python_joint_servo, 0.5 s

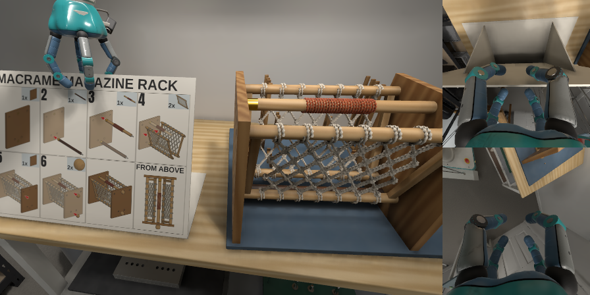R joints 89 82 -64 139 93 -84 119, 360 -250 401, 35 3 -94, 72 -65 25, 45, tips 0 -29 123, 29 0 123, 0 29 123, -29 0 123. L joints 43 98 -56 105 -75 84 -1, 321 504 254, -22 -8 -97, 93 -32 -18, 48, tips 0 30 123, 31 0 123, 0 -31 123, -31 0 123. Torso joints 567. Base. Head 37 34. Camera 147 53 379, 66 50 -56, 60 -80 0
right.servo_j([1.558, 1.428, -1.121, 2.430, 1.629, -1.463, 2.076])
right.gripper.move(0.045)
right.move_thumb(0.000, -0.029, 0.123)
right.move_index(0.029, 0.000, 0.123)
right.move_middle(0.000, 0.029, 0.123)
right.move_ring(-0.029, 0.000, 0.123)
left.servo_j([0.757, 1.719, -0.980, 1.841, -1.306, 1.463, -0.009])
left.gripper.move(0.048)
left.move_thumb(0.000, 0.030, 0.123)
left.move_index(0.031, 0.000, 0.123)
left.move_middle(0.000, -0.031, 0.123)
left.move_ring(-0.031, 0.000, 0.123)
torso.move(0.567)
base.move(0.000, 0.000, 0.000)
head.move(0.646, 0.594)

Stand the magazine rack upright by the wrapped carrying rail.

right.servo_j([1.558, 1.429, -1.121, 2.431, 1.630, -1.463, 2.076])
right.move_index(0.030, 0.000, 0.123)
right.move_ring(-0.030, 0.000, 0.123)
left.servo_j([0.792, 1.774, -0.940, 1.862, -1.276, 1.503, -0.019])
left.move_thumb(0.000, 0.031, 0.123)
left.move_middle(0.000, -0.030, 0.123)
